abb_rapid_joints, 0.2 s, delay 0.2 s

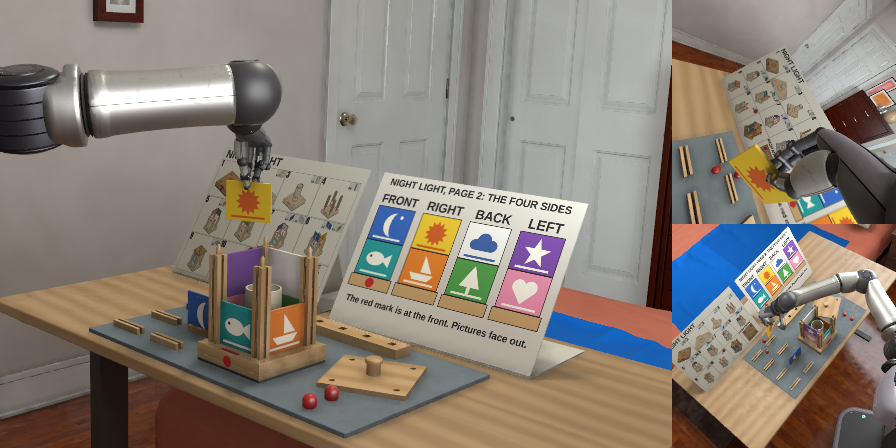R joints 102 62 78 95 -107 -58 39, 585 -252 260, 1 0 -100, 100 -1 1, 0, tips 13 31 104, 20 44 105, 5 44 105, -8 35 49. Torso joints 824. Base. Camera -966 -888 526, 94 29 -20, 30 -95 4
MoveAbsJ [102.0,62.1,78.1,94.7,-107.3,-57.7,39.4], vmax, fine, tool0;
g_MoveTo 0.2;
Set_thumb [13.2,31.0,104.3];
Set_index [20.2,44.1,105.3];
Set_middle [5.4,43.6,105.0];
Set_ring [-8.0,34.9,48.6];
Set_torso [823.6];
Set_base [0.0,0.0,0.0];

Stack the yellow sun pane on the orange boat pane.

MoveAbsJ [104.8,86.3,82.9,101.9,-76.8,-61.6,-18.2], vmax, fine, tool0;
g_MoveTo 0.0;
Set_thumb [13.8,38.0,102.3];
Set_index [18.7,40.9,104.0];
Set_middle [5.4,39.7,103.1];
Set_ring [-8.0,34.5,48.9];
Set_torso [825.5];
